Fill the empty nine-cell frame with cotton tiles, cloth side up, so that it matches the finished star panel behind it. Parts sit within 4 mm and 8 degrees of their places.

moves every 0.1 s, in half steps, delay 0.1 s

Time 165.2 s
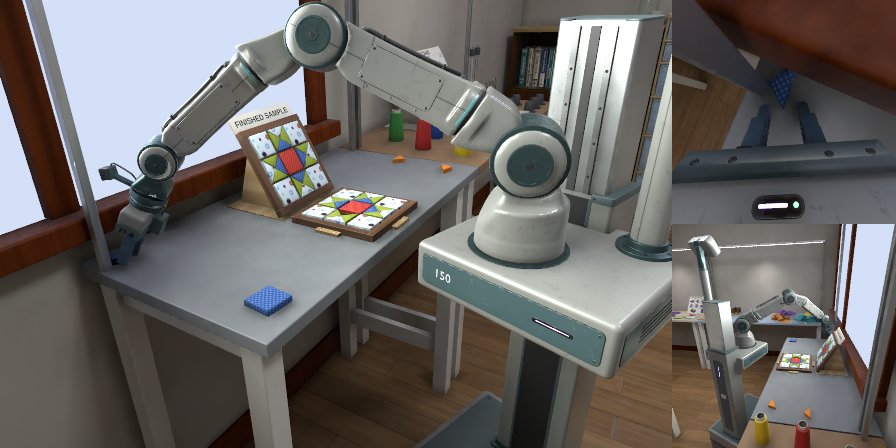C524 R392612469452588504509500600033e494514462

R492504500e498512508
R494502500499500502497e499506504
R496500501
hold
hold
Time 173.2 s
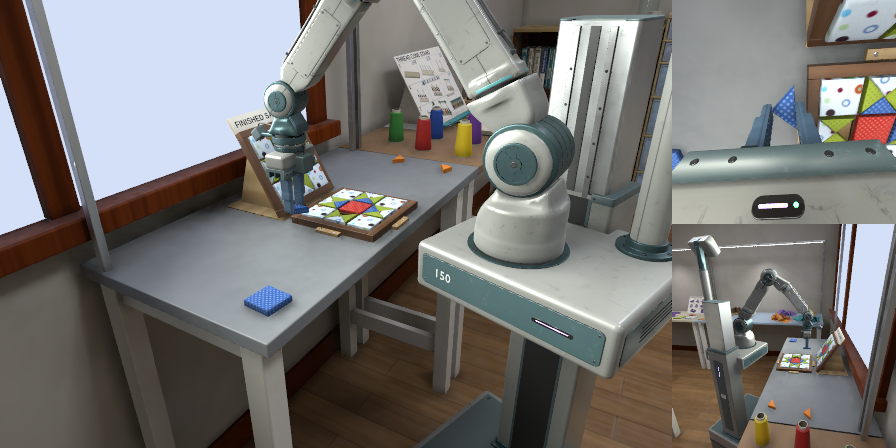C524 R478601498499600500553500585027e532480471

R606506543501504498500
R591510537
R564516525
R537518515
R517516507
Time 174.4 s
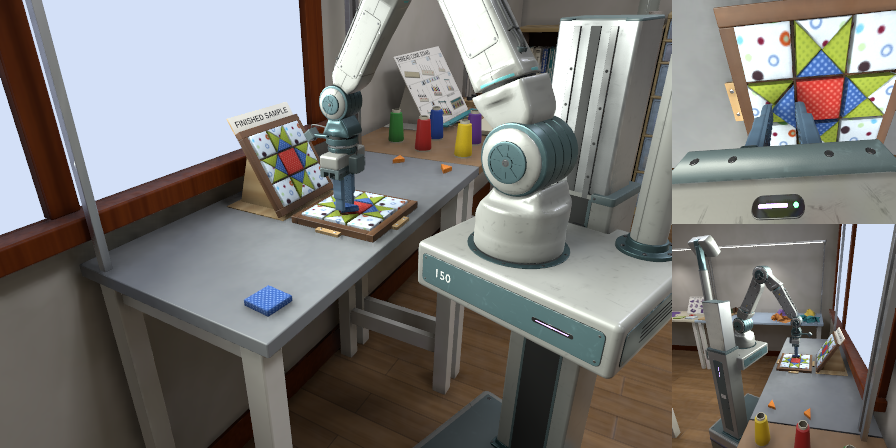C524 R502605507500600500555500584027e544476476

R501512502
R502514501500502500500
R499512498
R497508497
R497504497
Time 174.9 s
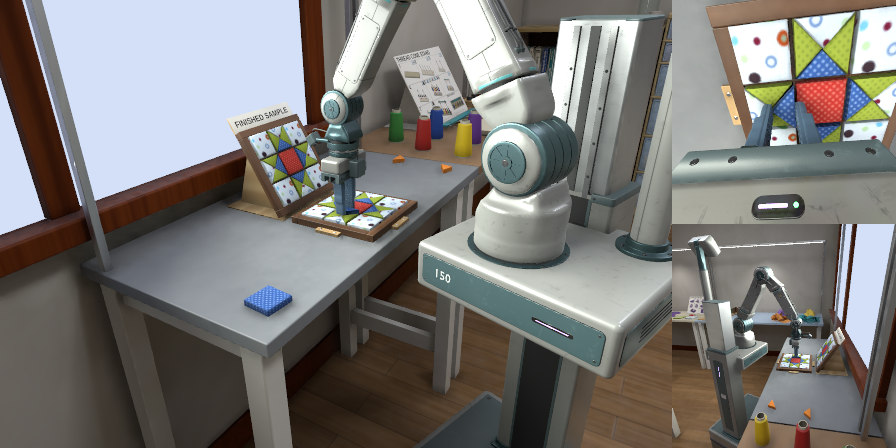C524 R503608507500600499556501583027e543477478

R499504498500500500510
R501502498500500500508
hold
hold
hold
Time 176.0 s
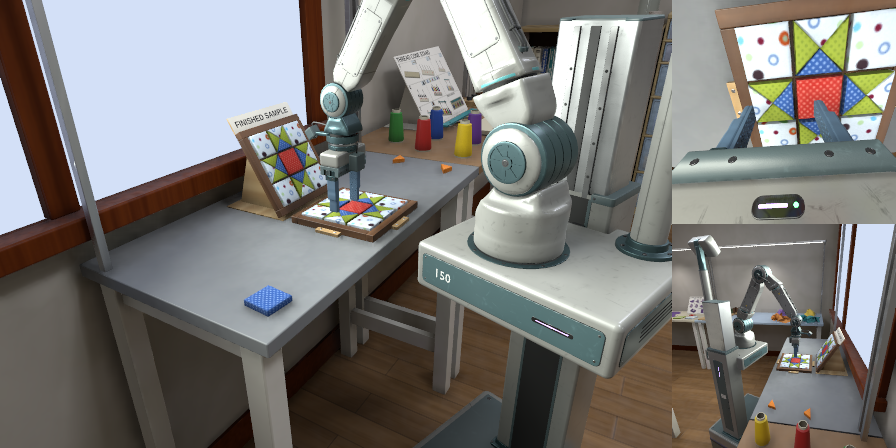C524 R503602507500600500556500583075e546474474

R531380523
R535388525
R533404522
R526430518
R517454513
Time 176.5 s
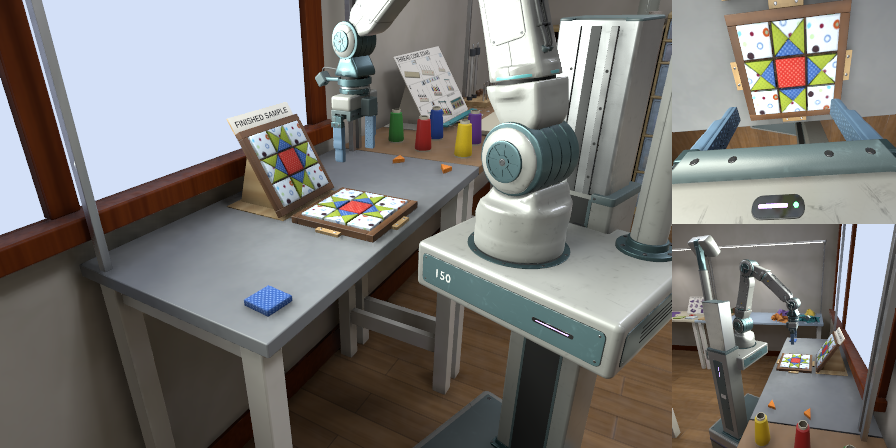C524 R510574512499600500556500583110e560466459

R508476507
R503488503
R502496501
hold
hold
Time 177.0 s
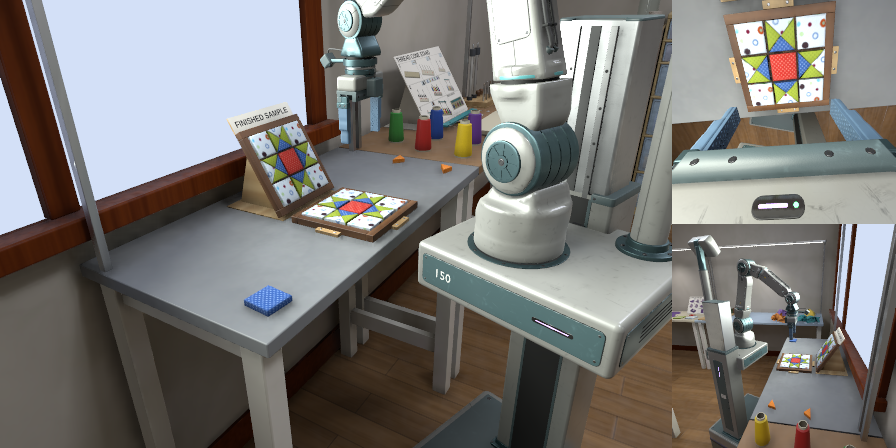C524 R513567514499600500556500583110e563465456

R500500500
hold
hold
hold
hold
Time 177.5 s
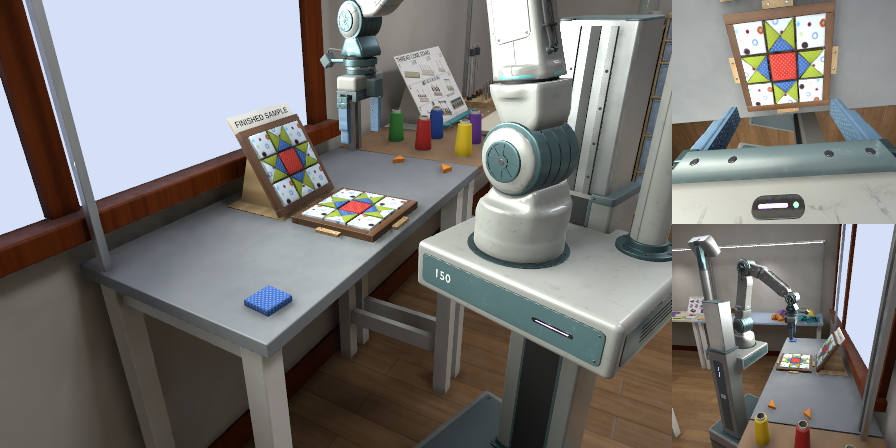C524 R513567514500600500556500583110e563465456

hold
hold
hold
hold
hold
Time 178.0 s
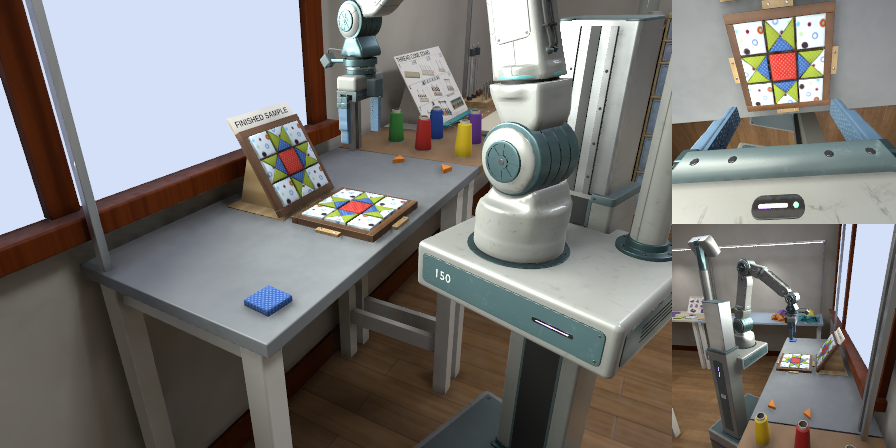C524 R513567514500600500556500583110e563465456

done
